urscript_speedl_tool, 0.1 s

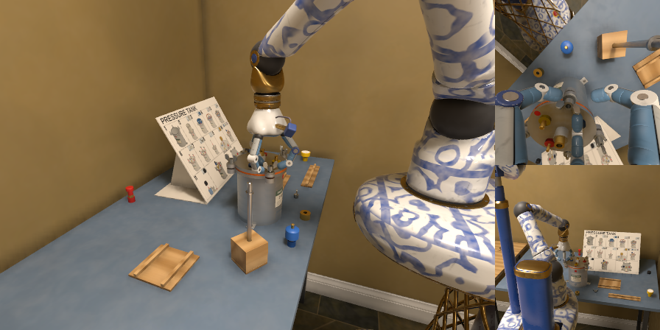R 48 269 631, 2 100 -2, -100 2 4, 44, tips 0 -32 133, 26 15 132, -25 14 134. Base. Camera 453, 0 38 93, 100 0 0

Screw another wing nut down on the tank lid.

speedl(in_tool([0.076, 0.048, -0.025, -0.02, -0.03, -1.49]), a=5)
rq_move(127)
set_thumb([0.000, -0.042, 0.047])
set_index([0.028, 0.012, 0.042])
set_middle([-0.038, 0.019, 0.035])
set_base([0.000, 0.000, 0.00])
